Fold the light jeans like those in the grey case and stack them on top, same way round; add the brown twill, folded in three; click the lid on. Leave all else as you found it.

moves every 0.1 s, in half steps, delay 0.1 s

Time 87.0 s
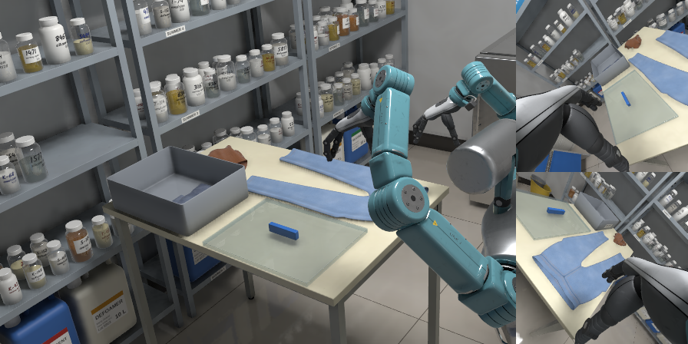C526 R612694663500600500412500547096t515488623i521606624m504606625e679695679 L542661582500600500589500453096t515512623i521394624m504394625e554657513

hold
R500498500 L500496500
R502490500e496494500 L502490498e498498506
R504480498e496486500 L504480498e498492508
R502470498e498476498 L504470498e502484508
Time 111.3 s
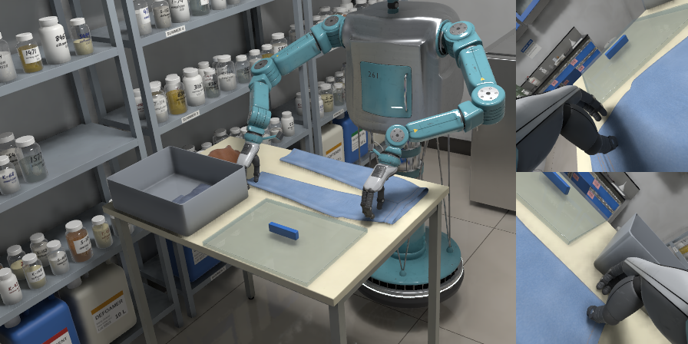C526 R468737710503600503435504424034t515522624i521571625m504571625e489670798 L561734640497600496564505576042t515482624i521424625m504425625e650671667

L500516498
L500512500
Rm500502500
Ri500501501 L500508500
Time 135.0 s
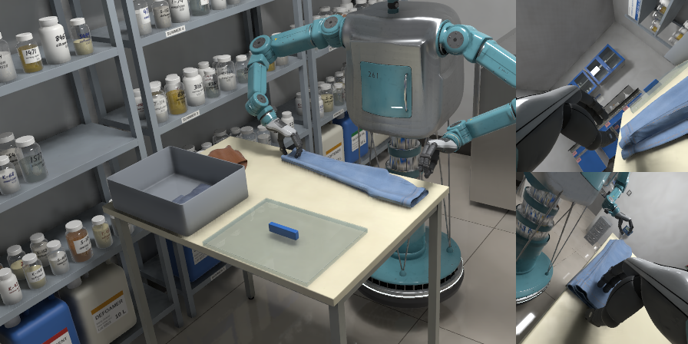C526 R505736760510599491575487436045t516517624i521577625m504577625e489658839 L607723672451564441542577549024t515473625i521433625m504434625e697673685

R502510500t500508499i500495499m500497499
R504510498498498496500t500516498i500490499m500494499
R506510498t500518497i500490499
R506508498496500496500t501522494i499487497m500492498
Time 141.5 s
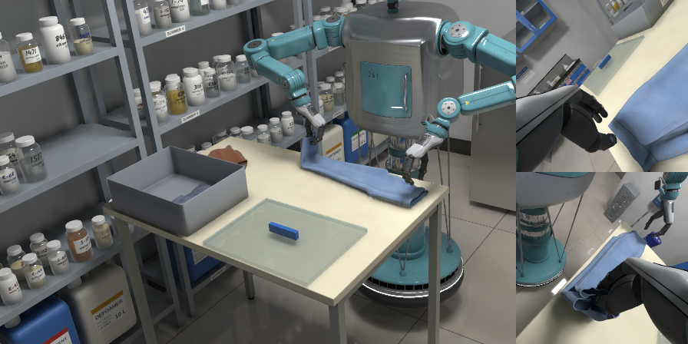C526 R526717741478596518573528438000t515543622i521556625m504553624e483654808 L595720658492599494585510552034t515478624i521428625m504428625e691655674

R520502482508500508500 L496504494506532490500i500499500m500499500
R520502482506500508500 L496504494504532490500t501502500i500499500m500498500
R520504482506500508500 L496506494502532492500i500499500m500499500
R518508480508500508500 L498506496502534494500i500499500m500499500
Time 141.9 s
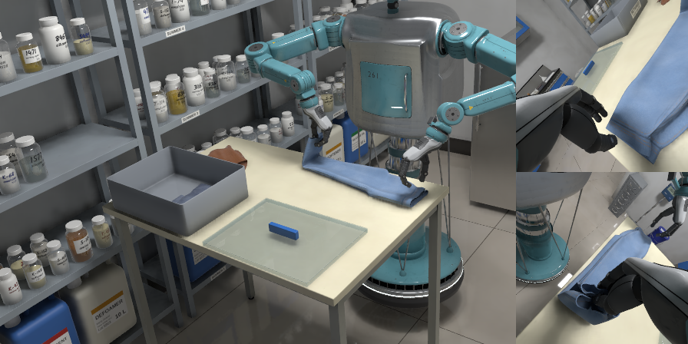C526 R529718738473594522571535439000t515543622i521556625m504553624e484654801 L594721657497600499594503533037t515479624i521427625m504427626e689654672

R518510480508498508500 L500504496502534496500t500501500i500499500
R518510482508500508500 L500504496502534496500t500502500i500498500m500499500
R518512484506500508500 L500504498500534498500m500499500
R518514484506500508500 L502506500500534500500m500498500
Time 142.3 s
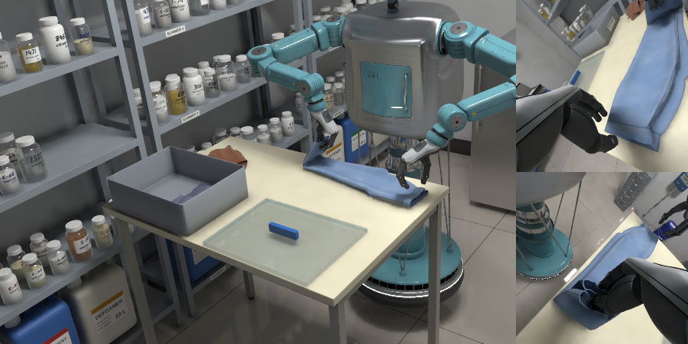C526 R533720734467590528569543442000t515543622i521556625m504553624e487655789 L594722656500600500600500507040t515481624i521425625m504426626e686654670

R518514484508500508500 L504508500500534500500
R516514484508500510500 L502508500500534500500t500501500i500499500
R516514484506500510500 L502506502500534502500e486502494
R516514486506500508500 L504506502500534502500t500501500i500499500m500499500
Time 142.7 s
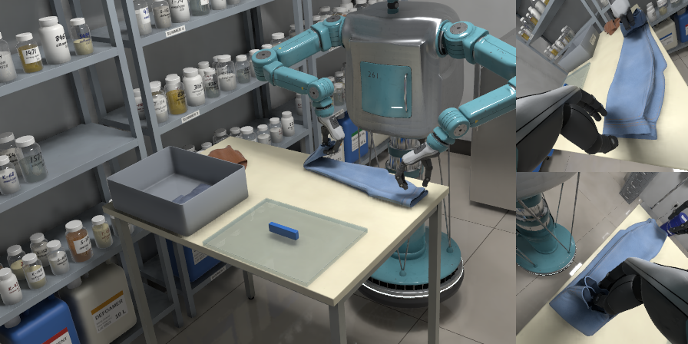C526 R536722732461586532566550444000t515544622i521556625m504553624e490656782 L595724656500600500599500485042t515482624i521425625m504424626e684655670

R516516486508500508500 L504506502500534504500t500501500
R516520486508500508500 L506508504502534504500t500501500i500499500
R514520486506500508500 L506508504502534506500
R512520488506500508500 L506508504502534508500t500501500m500499500
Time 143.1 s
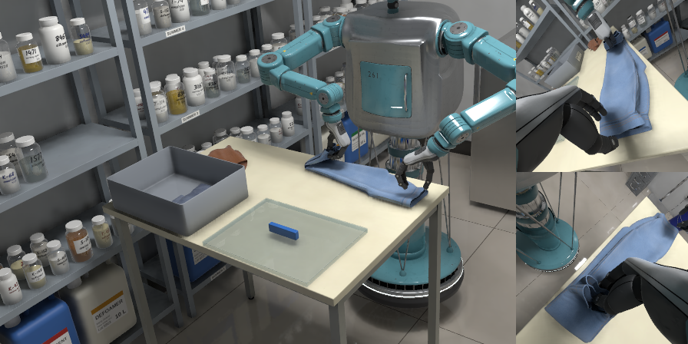C526 R539726728456582537562558447000t515544622i521556625m504553624e496659772 L596725657496600502591504458044t515482624i521424625m504424626e681657669

R512522490506500508500 L506508504504534508500
R512520490506498506500 L506508504504530506500
R510518492504498504500 L506506502504524506500
R506512494504500504500 L506506504504518504500
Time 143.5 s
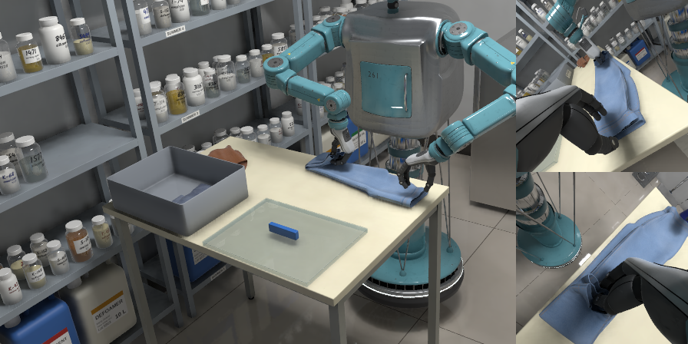C526 R541730727452578540560562450000t515544622i520556625m504553624e500660768 L597726657492600505581510441045t515483624i521423625m504423626e679659668

R504508496 L504504502502510502500
R502504498 L500502500502506502500
hold
hold
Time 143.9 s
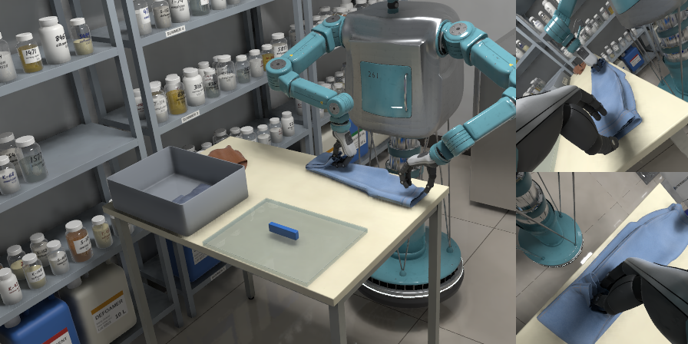C526 R542732726451577541559564451000t515544622i520556625m504553624e502661766 L597727658490599508576513436045t515483624i521423625m504423626e677661668

hold
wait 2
R498498502t503521490i499482492m501494497 L500502500t500501500i500499500
R494498504t501510496i500490496m501498499 L500506502
R494496504t500493501i501502500m500507501 L498512504
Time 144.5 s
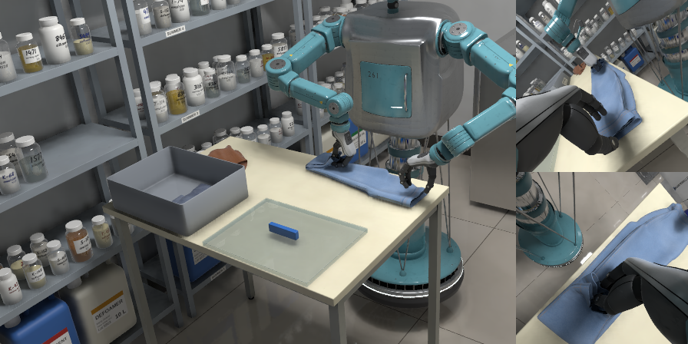C526 R541731727451577541559564450000t515543623i520557625m504553624e501661766 L597728658490599508576513436046t515483624i521423625m504423626e677661668

R496496504t500488502i502506500m500509501 L496516504t500501500i500499500m500499500
Rt499487502i500506500m500509501 L496520504
R502500500 L494522504t500501500i500499500m500499500
R506502494t500497500m500502500e506494490 L494522504t500501500
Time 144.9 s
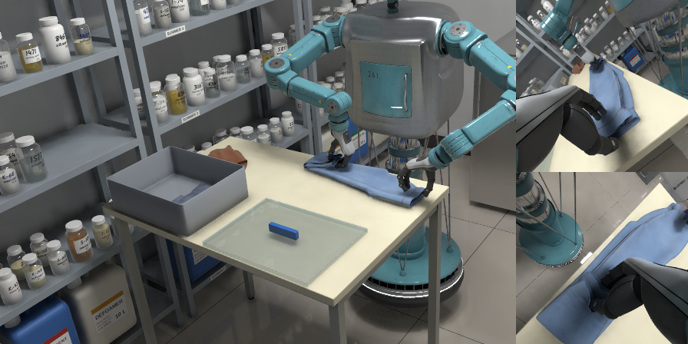C526 R541731727451577541559564450016t515531624i521562625m504563625e501661767 L596732659490599508576513436047t515484624i521422625m504422626e675663668

R512504490 L494522504t500501500i500499500m500499500
R518504486i500499500m500499500 L496522504e492504498
R520504484 L496518504
R522502480 L496512504
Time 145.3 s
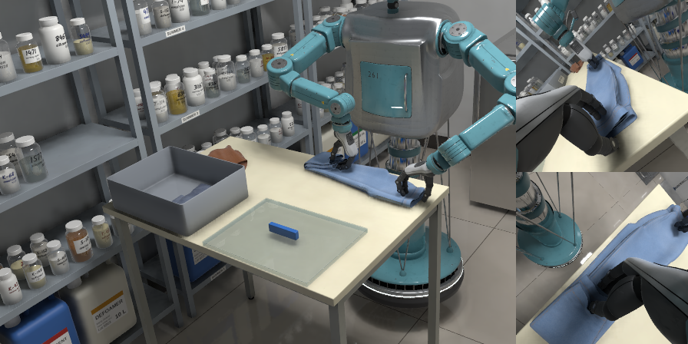C526 R544732725451577541559564451017t515531624i521563625m504563625e503661764 L595736660490599508576513436049t515485624i521421625m504421626e674664668

R524500478 L498510504
R524492480
R520484482 Lt500497500i500501500m500501500
R514472486 L498510502t500495500i500503500m500502500
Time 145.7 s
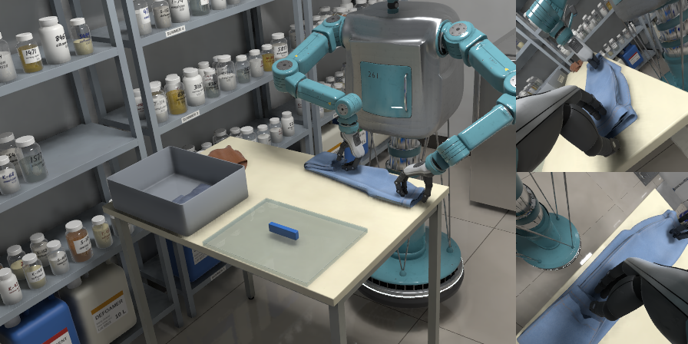C526 R549731721451577541559564451016t515531624i521562625m504562625e507661760 L595736660491599507576512436050t515486624i521421625m504421626e673664668

R510462490 L498510504502500502500t500491499i500506499m500503499
R504452494 Lt501483498i499510499m500506499
R500448498i500501500m500501500 L496510506504500504500t501481497i499510498m500506498
R494460502498502498500 Lt502477495i499513497m500509498
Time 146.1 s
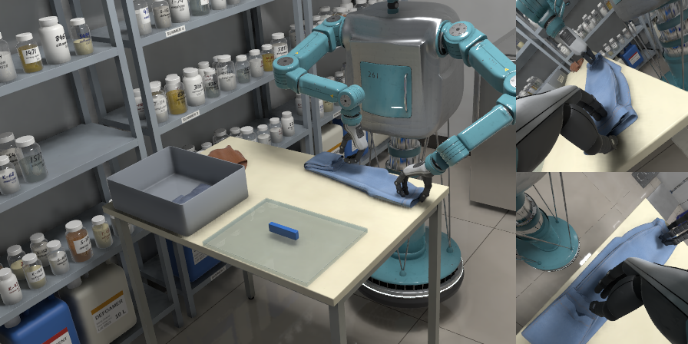C526 R551721719451577541559564450016t515531624i521562625m504563625e508656758 L594736660490599508576513436030t516474623i521430625m504426625e673665668

R486476506496502496500t500498500i500503500m500502500 L496506504504500504500t500488498i500508499m500507499
R474476514492504490500 L498504504t500494499
R462468522488508486500t500497500i500503500m500503500 L498504504502500502500i500504500m500504500
R448462530484510484500t500497500i500502500e437478576 L498504502502500502500t500501501m500504500
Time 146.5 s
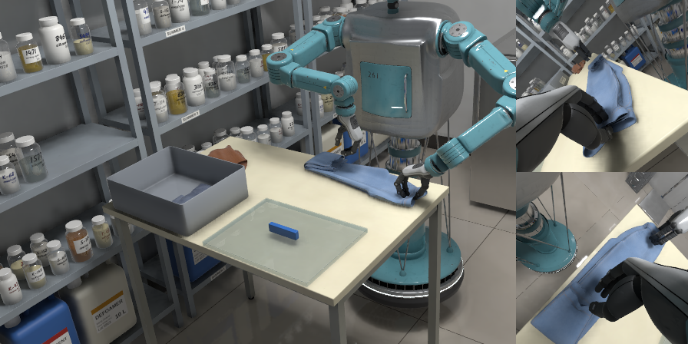C526 R547716721456581539561558446020t515530624i521565625m504564626e503655762 L594737661488599510576515436015t516464621i521436624m504432624e673665668

R440462534484512482500i500502500m500503500e435482592 L498504502504500504500i500502500
R434466536484512482500t500497500i500502500e443490600 L498504504
R432474537484512484500i500503500m500502500e453496604 L498506504502500502500t500498500i500502500m500503500
R432478537484512486500t500498500m500502500e461494606 L498506504504500504500t500496500i500504500m500504500
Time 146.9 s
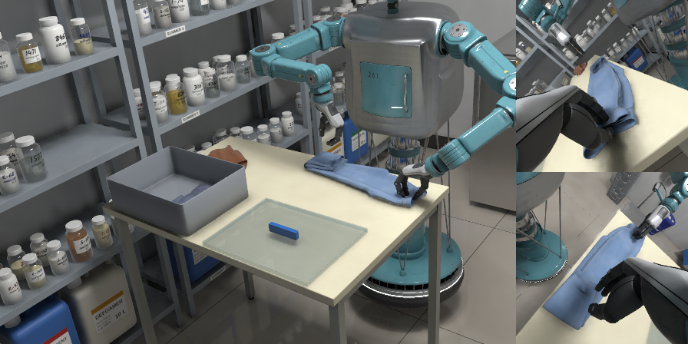C526 R535708728470590531562543435026t515526624i521567625m504567626e490652780 L593736661486598511575518437014t516466622i521438624m504435624e673666668

R432480537486512486500t500498500i500502500m500502500 L498506504504500504500t500493499i500505499
R430480537486510488500 L498506504504500504500t501488496i500509497m500506498
R430480537486510490500t500498500i500501500m500502500 L498506504504502504500t501487496i500509497m501507498
R430482537486510490500i500501500 L498504504506502504500
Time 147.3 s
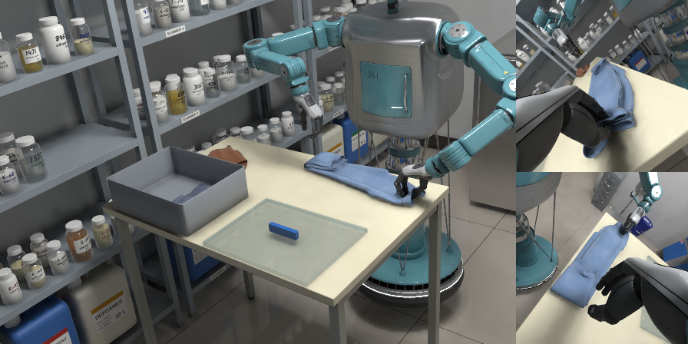C526 R520704735481596522560529426030t515525624i521569625m504569626e483650803 L592737662483598514575522437005t516461621i521442623m504438624e673667669

R430486537488510490500t500498500i500501500 L498504504506500504500t502487495i500510497m500506498
R430488537488510490500i500501500 L496504504t502482493i499513496m500507498
R430490537488510492500i500501500 L496504504t502481492i499514495m500508498
R430492535490510494500 L496504504i499514494
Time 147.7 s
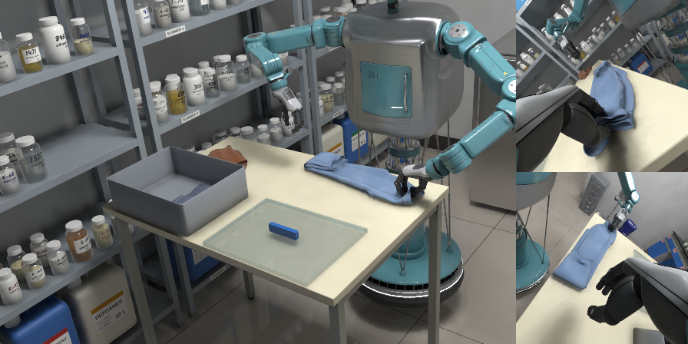C526 R506701743490599514556517419033t515523624i521570625m504571626e483649822 L592736663480597517574526438002t516459621i521443624m504441624e673668669

R430494535492510494500 L496504504t503480491i499516494m500508497
R436494532494508496500
R446496528494508496500 Lt503479491m500508497
R462500520 Li500516493
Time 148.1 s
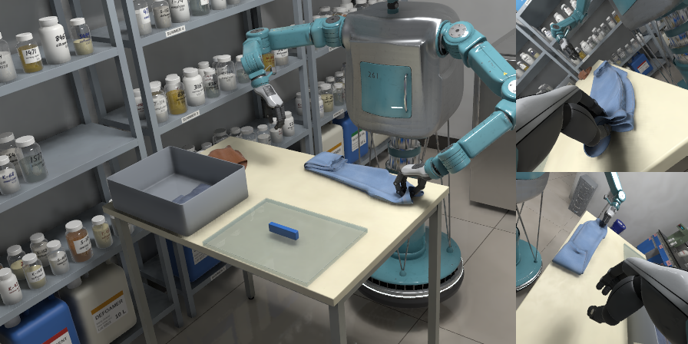C526 R492700750495599509551510415033t515523624i521571625m504571626e485648834 L591736663480597517574526438001t515460622i520443624m504443624e672668669

R476502512 Lt503478490i500517493m501508497
R488500504500502500500
Lt502477490m501508497
L502506502500500500500
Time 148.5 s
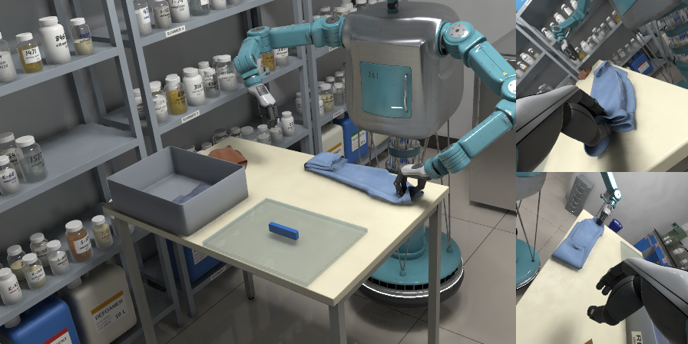C526 R488700752496600507549508414033t515523624i521571625m504571626e486647838 L591736663480597517574526438001t516459622i522443625m504443624e672668669

hold
L500506502i498518492m500509496
Lt502477489
L500504502
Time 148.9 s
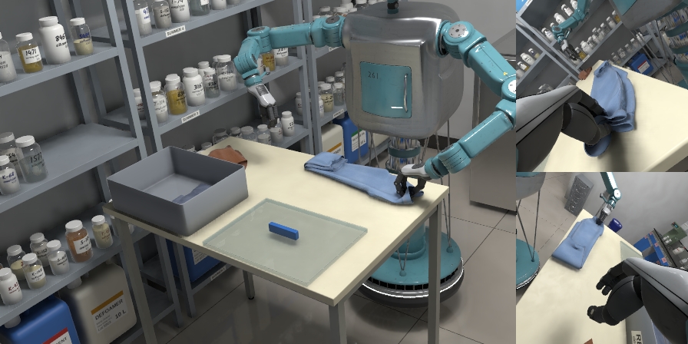C526 R488700752496600508549509413033t515523624i521571625m504571626e486647838 L591736663480597517574526438001t516459622i520443625m504444625e673668669

L500500502498500498500
L500492500
L498480502496500494500
L496464504492500490500i501519492
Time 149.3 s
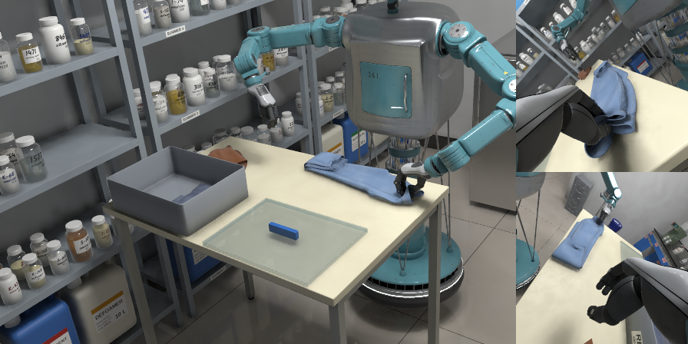C526 R488700752496600508549509413033t515523624i521571625m504571626e486647838 L591735663481597516574524437000t515459622i519443625m504445624e673668669

L492448508490500488500
L488438510490500488500
L484434514490500488500t503476489e498460488
L480436518490500488500e492462488
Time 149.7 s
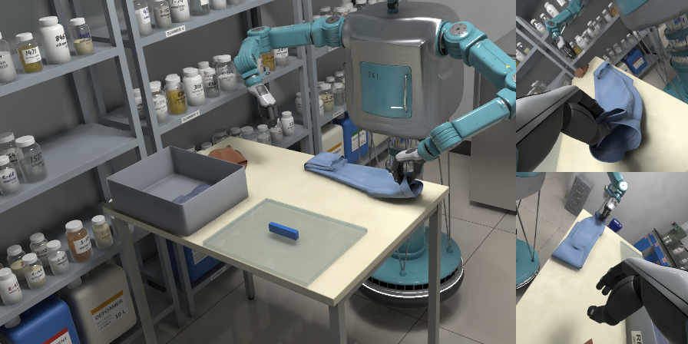C526 R488700752496600508549509413033t515523624i521571625m504571626e486647838 L589724665490599509576513436000t516459622i521443625m504445624e674662667

L476440522492500490500e484468488
L470444528492500492500i499519492m500508496
L466448530494500492500
L464450534494500492500
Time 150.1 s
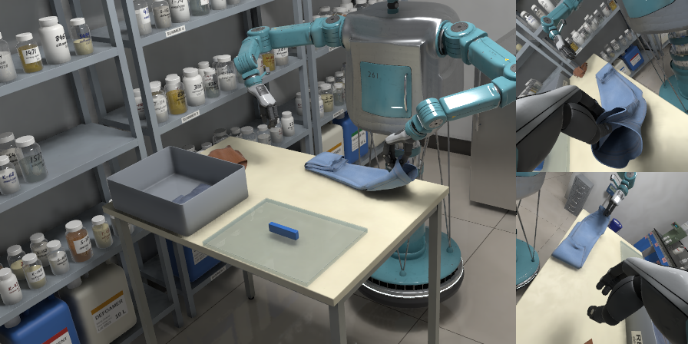C526 R488700752496600508549509413033t515523624i521571625m504571626e486647838 L584711669497600502576504436000t517459623i521443625m504446624e671655665

L462454534494500492500m501508497
L460456536492500492500i498519492
L458460538492500492500
L456464540494500492500t501475488i497519491
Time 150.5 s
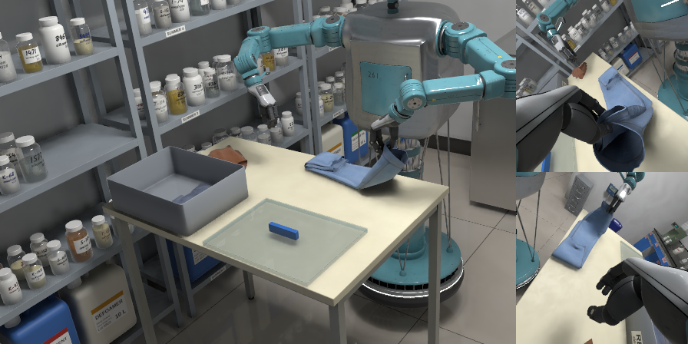C526 R488700752496600508549509413033t515523624i521571625m504571626e486647838 L576702676503600497577496436000t518459623i524444625m504448624e663651662

L454470542494500494500t501474488i495519492
L452474544494500494500t500474488m501506497
L452478546494500492500e430476499
L450482546492500492500t500473487m500507496
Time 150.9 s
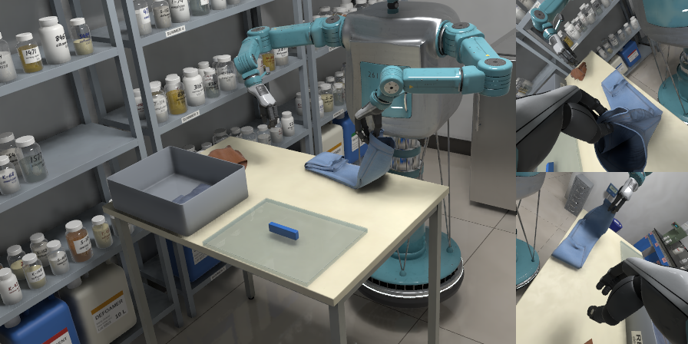C526 R488700752496600508549509413033t515523624i521571625m504571626e486647838 L566696685509599493576489436000t519460623i525445625m505448624e651648661

L450484546492500492500
L452488546494502492500
L458492538494500494500m501506497
L466496530496500496500
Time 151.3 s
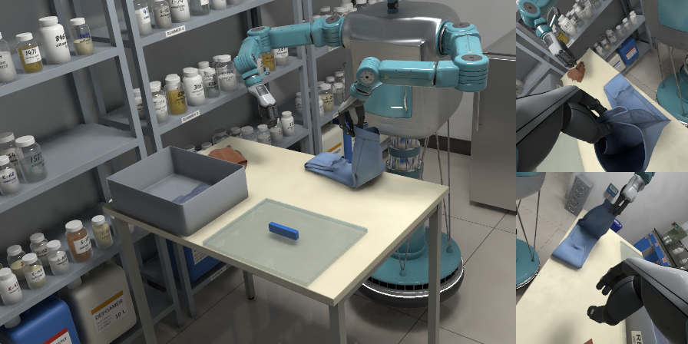C526 R488700752496600508549509413033t515523624i521571625m504571626e486647838 L556693694515598488575481436000t519460623i525445626m503450623e635643662

L478496520498500498500i495519491
L486498512
L494500506498500500500i497520491
hold
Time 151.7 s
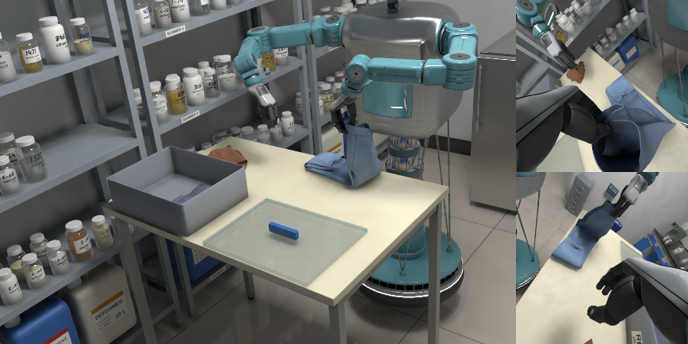C526 R488700752496600508549509413033t515523624i521571625m504571626e486647838 L552692698517598486575478437000t517459623i516444625m504450623e627642664

hold
hold
hold
hold
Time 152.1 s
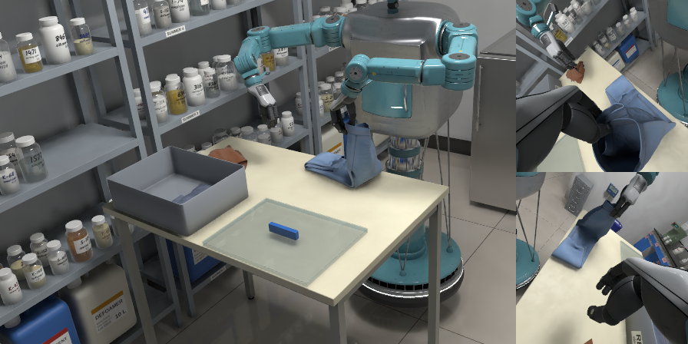C526 R488700752496600508549509413033t515523624i521571625m504571626e486647838 L552692698517598485575478437000t517459623i517444625m504450623e627642664

hold
hold
hold
hold
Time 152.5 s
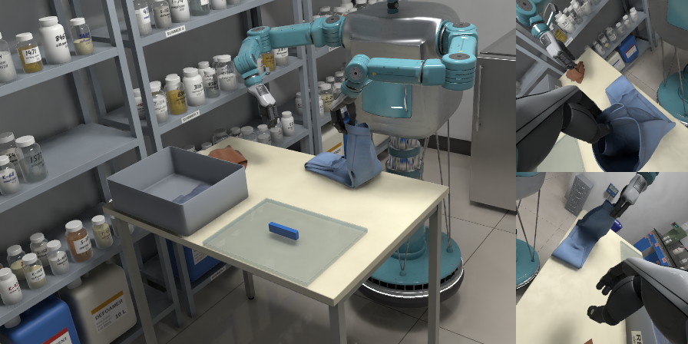C526 R488700752496600508549509413033t515523624i521571625m504571626e486647838 L552692698517598486575478437000t517459623i517444625m504450623e627642664

hold
R498500500500502500500m500501500 L496500502
R498500500500504500500i500501500 L494500506500500498500
R496500500500508500500t501499501 L488500512
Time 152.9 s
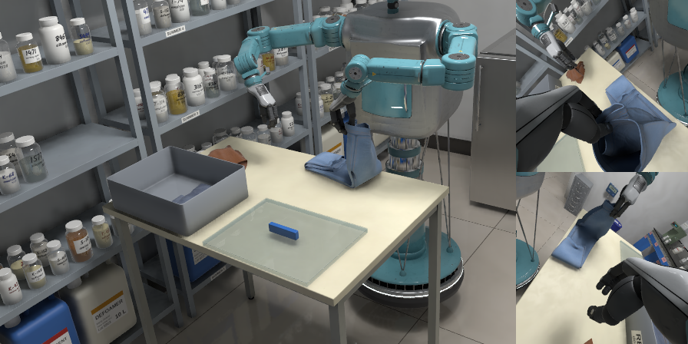C526 R487700752496600508548509413034t515523624i521571625m504571626e487647838 L551692699517597486574478437000t517459623i517444625m504450623e626642664

R494500498498512500500t501498501i500502500m500501500 L482500516498500498500
R490498498498518500500i500501500 L474502522
R488498498498522500500i500501500m500502500 L468504528498500498500e458490518
R488498498498524498500 L466506532496500498500
